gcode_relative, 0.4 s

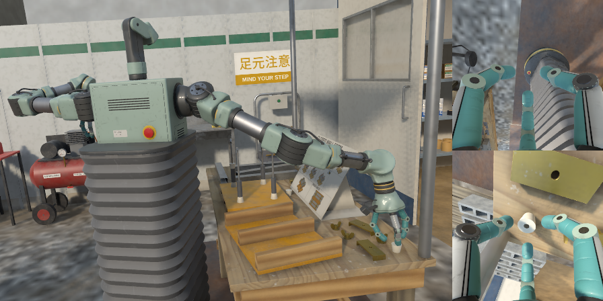R -33 -825 11, -9 -18 -98, 99 4 -10, 46, tips 0 -31 147, 27 15 146, -27 16 146. L 349 421 314, 0 0 -100, 82 -57 0, 41, tips 0 28 146, 25 -14 147, -25 -14 147. Base. Camera -1116 -547 537, 95 21 -21, 20 -98 -7

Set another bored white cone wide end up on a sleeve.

T1 G91 G1 X-1.4 Y-2.1 Z-15.2 A0.0 B0.0 C0.0 S36.0
T1 M100 (thumb) 0.0 6.0 0.0
T1 M100 (index) -3.9 -2.0 -0.1
T1 M100 (middle) 3.9 -1.9 -0.1
T2 G91 G1 X0.0 Y0.0 Z0.0 A0.0 B0.0 C0.0 S40.7
